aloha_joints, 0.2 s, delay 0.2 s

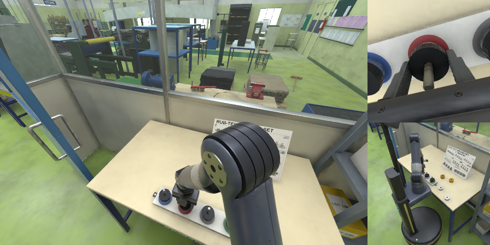R joints -51 39 108 1 34 48, 289 283 51, -1 0 -100, 3 -100 0, 57. Torso joints 534. Base. Camera 21 186 753, 74 29 -61, 37 -93 0
[-0.887, 0.674, 1.885, 0.013, 0.585, 0.846, 0.52, 0.534, 0.000, 0.000, 0.000]

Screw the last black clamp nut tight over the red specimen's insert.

[-0.891, 0.675, 1.886, 0.000, 0.584, 1.654, 0.42, 0.534, 0.000, 0.000, 0.000]
